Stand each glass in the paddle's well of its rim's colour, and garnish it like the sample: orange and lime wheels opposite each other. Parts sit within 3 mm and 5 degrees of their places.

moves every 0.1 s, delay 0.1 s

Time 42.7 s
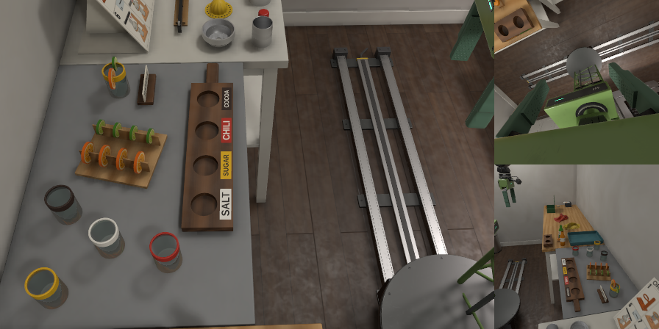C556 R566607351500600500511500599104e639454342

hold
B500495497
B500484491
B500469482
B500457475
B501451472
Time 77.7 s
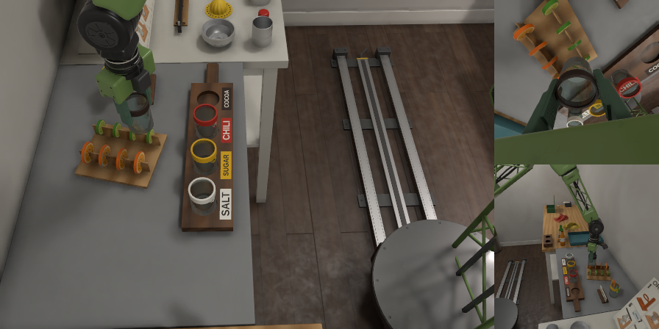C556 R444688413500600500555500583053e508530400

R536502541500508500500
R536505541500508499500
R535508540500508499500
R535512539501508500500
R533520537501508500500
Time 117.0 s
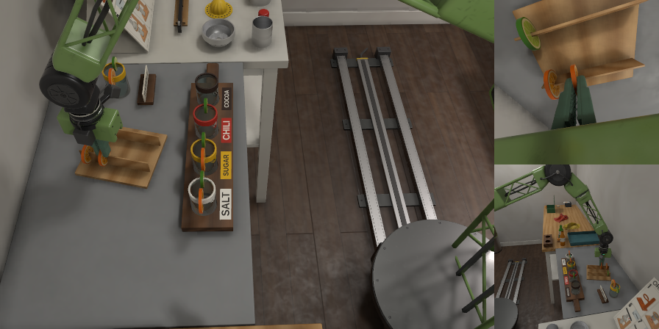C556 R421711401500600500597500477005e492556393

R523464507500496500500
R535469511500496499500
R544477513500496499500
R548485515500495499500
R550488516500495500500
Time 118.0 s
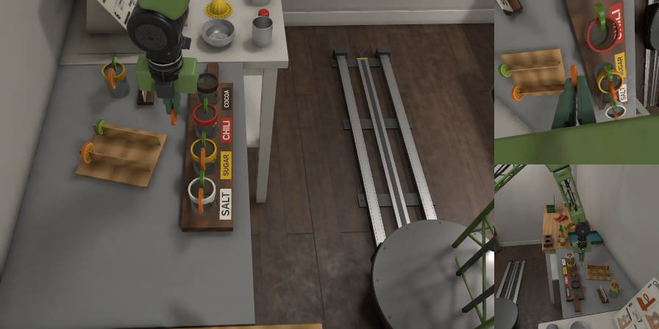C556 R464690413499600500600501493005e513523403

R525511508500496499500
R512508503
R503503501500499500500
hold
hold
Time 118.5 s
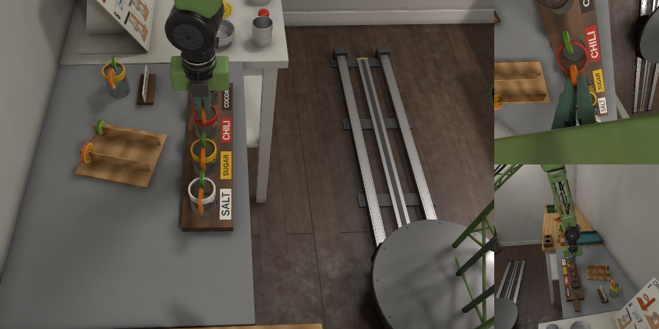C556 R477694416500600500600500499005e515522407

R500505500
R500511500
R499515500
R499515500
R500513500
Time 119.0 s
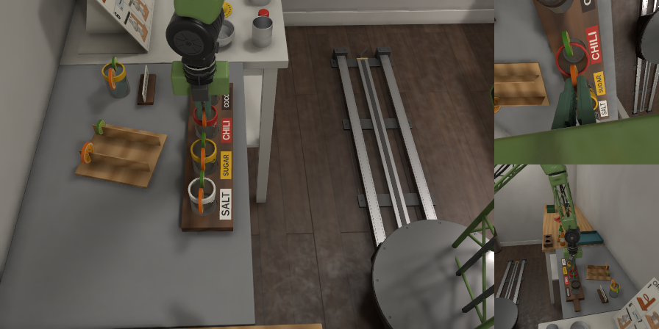C556 R476698416500600500600500499005e512525408

R500511500
R500507500
R500504500
hold
hold
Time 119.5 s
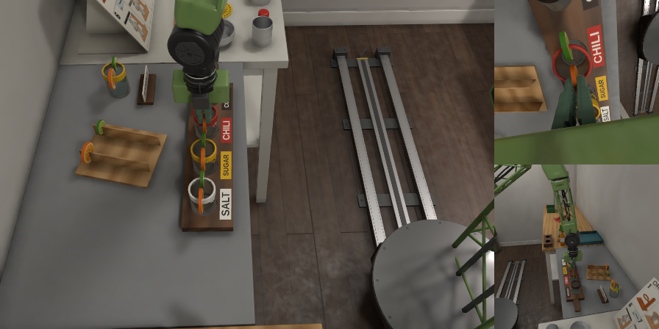C556 R476703416500600500600500499005e510529408

R500501500500500500514
hold
hold
hold
hold
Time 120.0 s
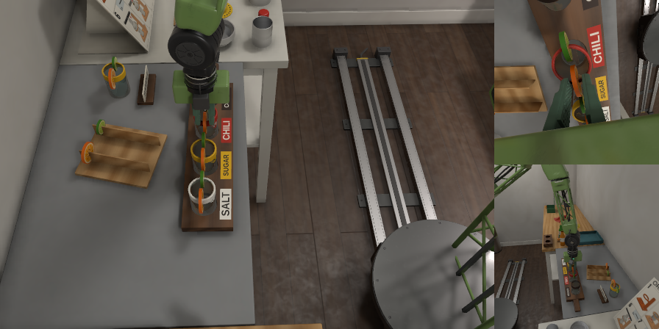C556 R476704416500600500600500499020e509530408

hold
R500494500
R500485500
R494480500
R483481501500502500500
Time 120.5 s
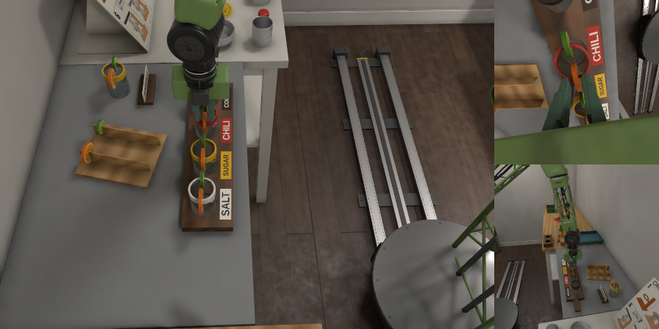C556 R476699416499600500600501499020e511527408

R470486502500504500500
R460492502500505500500
R453497503500504500500
R451501503500504500500
R452503502500504500500
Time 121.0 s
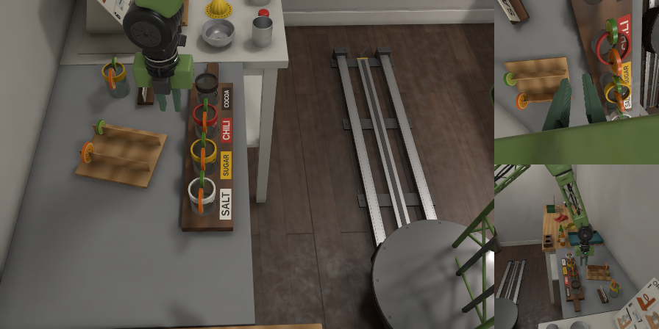C556 R456694418500600500600500492020e510528406

R451506502500504500500
R451508503500505501500
R452510503500505501500
R454514503500504501500
R456518503500504501500
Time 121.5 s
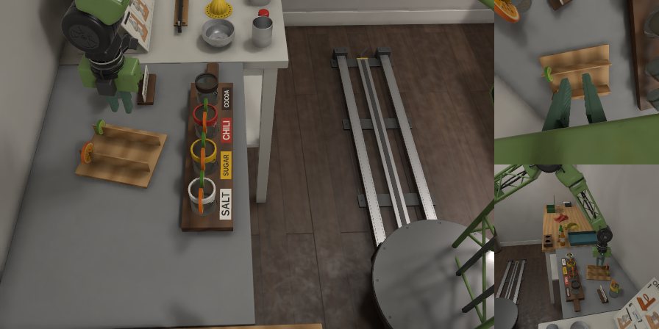C556 R429698420500600500599500483020e501542406

R464521503500504500500
R477521502500504500500
R489516501500503501500
R496507500
hold
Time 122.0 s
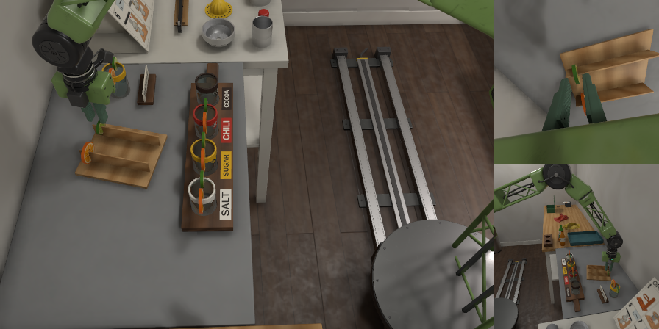C556 R416707422500600500597500477020e493559407

hold
hold
R501506500
R501512500501500500500
R500514500
R500511500
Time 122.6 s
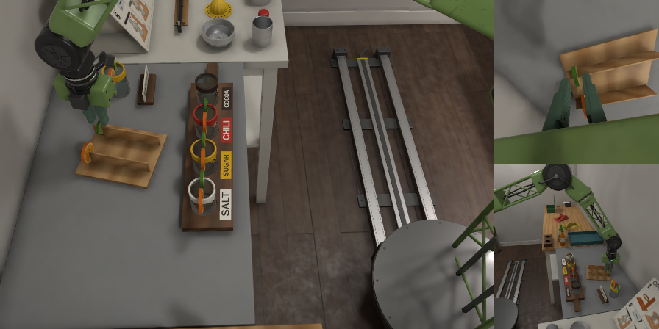C556 R416710422500600500597500477020e492561407

R500507500
R500503500
hold
R500501500500500500480
hold
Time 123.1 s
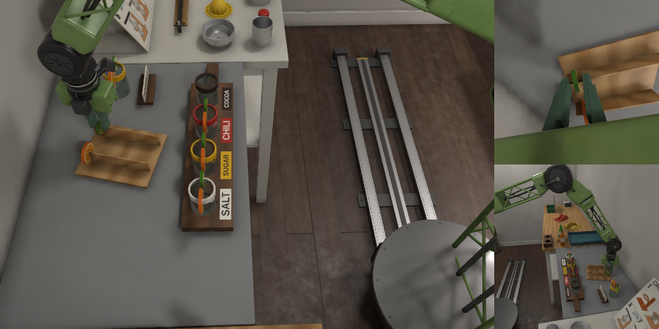C556 R416713422500600501597500477020e491563407

hold
hold
hold
hold
R500493500
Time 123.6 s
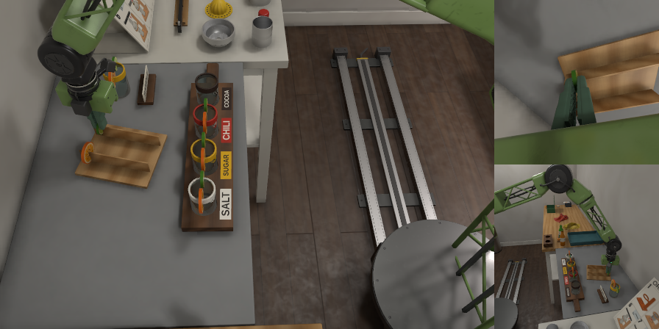C556 R416713422500600501597500477005e491564407

R500482500
R507472504500499500500
R519468511500497500500
R530469517500496500500
R538476522500496499500
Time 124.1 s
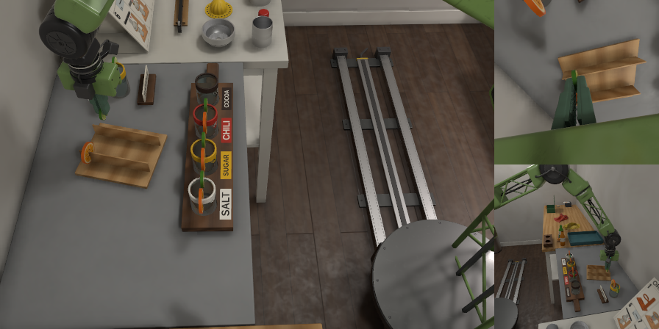C556 R421701425499600501598501480005e495553408

R542484524500496499500
R544488525499496499500
R545490525500496500500
R545493526500496500500
R545495525500496499500
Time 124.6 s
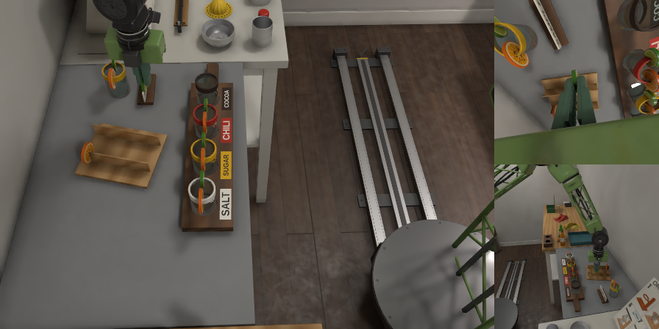C556 R446693438499600501599501488005e508536417

R545497526500496499500
R545500525500496499500
R545503526500496500500
R539508522500496500500
R528512515500496499500
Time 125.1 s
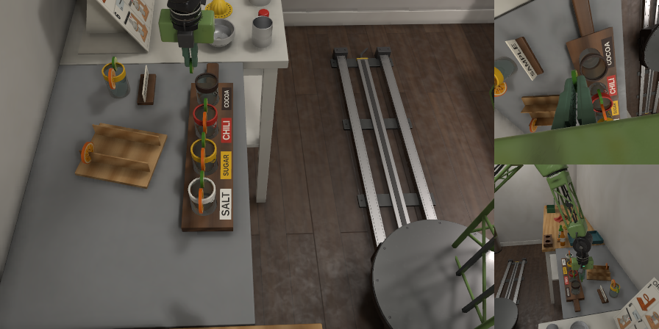C556 R471693451499600500600501495005e518527429

R516511508500497499500
R507505504
R501501501
hold
hold
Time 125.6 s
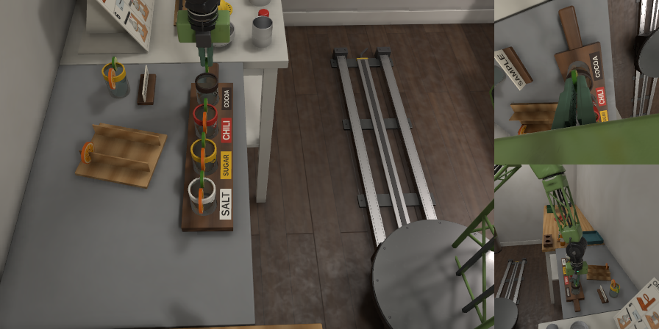C556 R477696454500600500600500499005e520527434

hold
R500504500
R499509500
R499512500
R500512500
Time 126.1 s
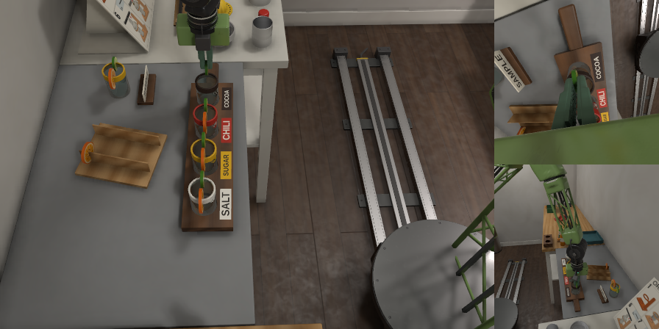C556 R477699454500600500600500499005e519529435

R500510500
R500508500
R500506500
R500504500
hold
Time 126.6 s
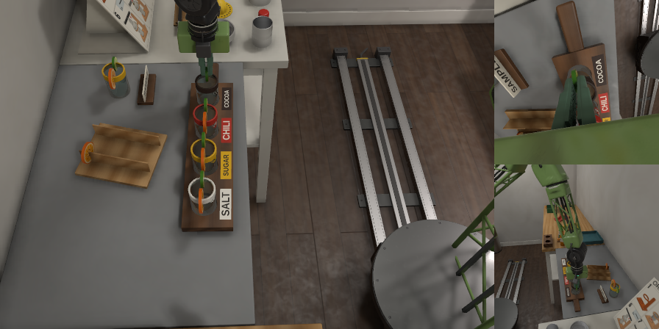C556 R477704454500600500600500499005e516533436

hold
R500500500500500500514
hold
hold
hold
R500500500
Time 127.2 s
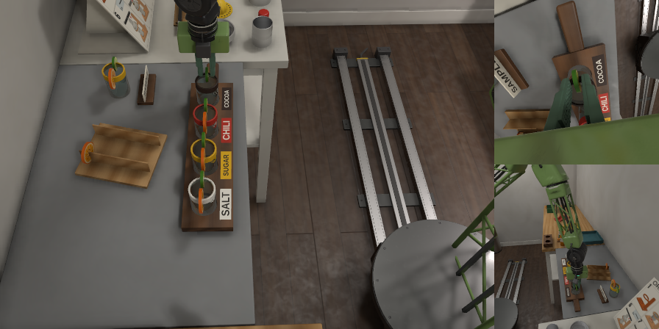C556 R477704454500600500600500499020e516533436

R500491499
R497482497
R486479488500502500500
R472483478500503500500
R464488471500504500500
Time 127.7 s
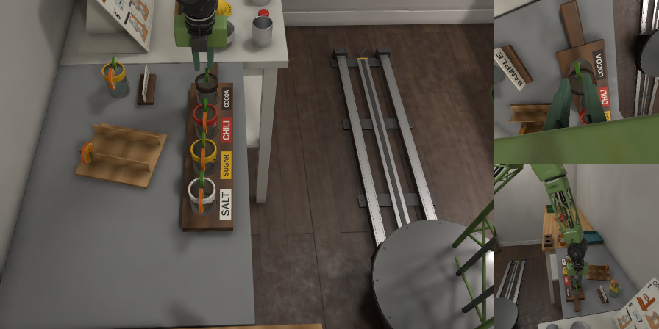C556 R474697452500600500600500498020e518529432

R461493468500504500500
R459497467500503500500
R459499466500503500500
R459500467500504500500
R459502467500504501500
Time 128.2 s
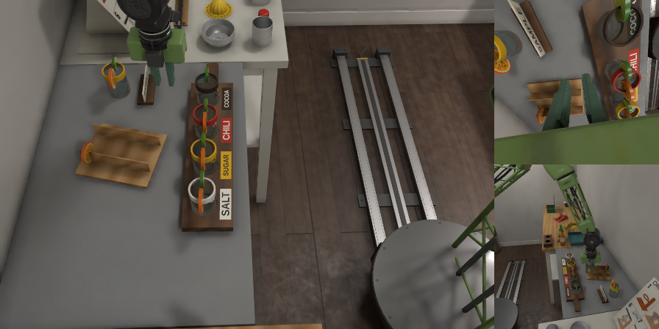C556 R452694435500600500600500491020e510532417

R459505467500504501500
R460505467500503500500
R460507467500503500500
R460509467500504501500
R461512468500504501500
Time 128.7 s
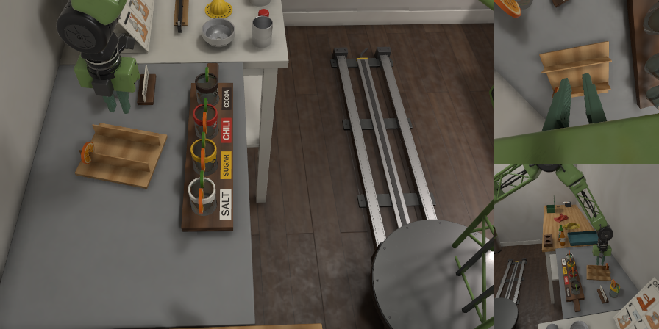C556 R429696417501600501599499484020e500543403

R463516471500503501500
R473520478500503500500
R484519487500504500500
R492511494
R498504498
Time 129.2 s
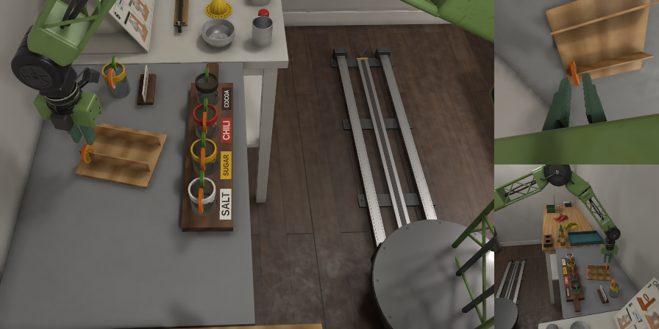C556 R412705404501600501597499477020e491558394

hold
hold
R500508500
R500514500500499501500
R500516500
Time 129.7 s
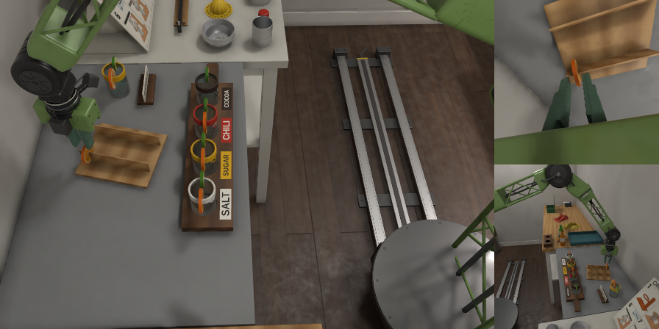C556 R411707404500600501597500476020e490560394

R501512500
R500507500
R499504500
R500501500
hold
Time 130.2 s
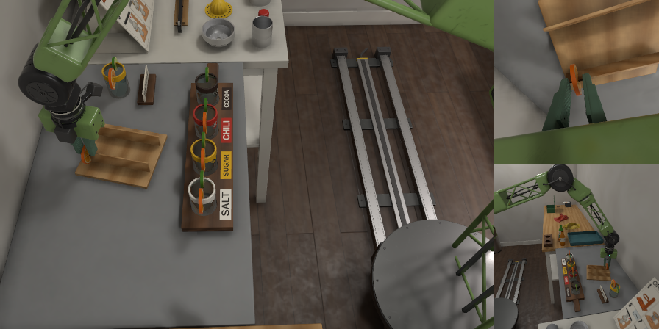C556 R411713404500600501597500477020e489564394

R500500500500500500480
hold
hold
hold
hold
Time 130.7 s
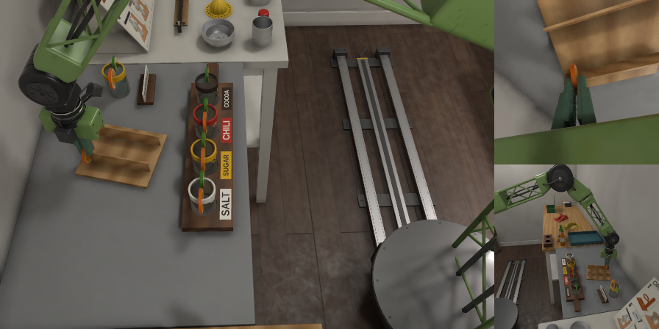C556 R411713404500600501597500477006e489564394

hold
R500498500
R500488500
R502477501
R509468506500499500500
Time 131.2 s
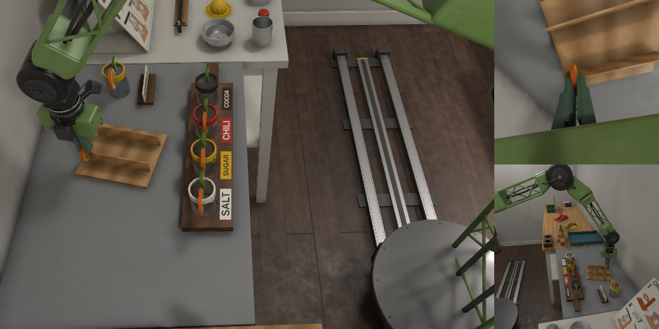C556 R411709404500600501597501477005e489562394

R517466511499497500500
R528470517499497499500
R536478522500497499500
R540484525500496500500
R542487526500496500500
